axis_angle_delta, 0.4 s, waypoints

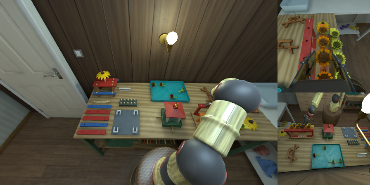R 232 -631 189, -22 -53 -82, -93 36 1, 56. Base. Camera 48 157 927, 63 -23 -74, -35 -94 0

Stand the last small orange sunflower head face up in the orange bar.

position: 0.0 0.0 -1.0; rotation: -0.50 -0.14 0.86 0.1; gripper: 5.2
base: 0.0 0.0 0.0
